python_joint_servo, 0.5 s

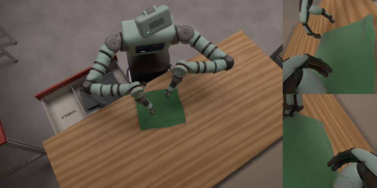R joints 83 55 -51 116 98 -96 67, 517 -75 255, -9 -7 -99, 78 61 -11, 60, tips 13 3 104, 18 76 105, 3 76 105. L joints 83 63 -52 138 98 -97 83, 425 88 255, -8 7 -99, -78 61 11, 60, tips 13 -3 104, 18 -76 105, 4 -76 105. Torso joints 130. Base. Camera 920 -131 1424, -40 3 -92, 14 99 -3
right.servo_j([1.452, 0.953, -0.882, 2.028, 1.708, -1.671, 1.175])
right.gripper.move(0.060)
right.move_thumb(0.013, 0.003, 0.104)
right.move_index(0.018, 0.076, 0.105)
right.move_middle(0.003, 0.076, 0.105)
left.servo_j([1.447, 1.098, -0.909, 2.400, 1.717, -1.692, 1.456])
left.gripper.move(0.060)
left.move_thumb(0.013, -0.003, 0.104)
left.move_index(0.018, -0.076, 0.105)
left.move_middle(0.004, -0.076, 0.105)
torso.move(0.130)
base.move(0.000, 0.000, 0.000)

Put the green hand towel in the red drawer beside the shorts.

right.servo_j([1.425, 0.853, -0.819, 1.839, 1.752, -1.582, 0.730])
right.move_thumb(0.013, 0.002, 0.104)
right.move_middle(0.003, 0.075, 0.105)
left.servo_j([1.383, 1.056, -0.842, 2.349, 1.742, -1.582, 1.097])
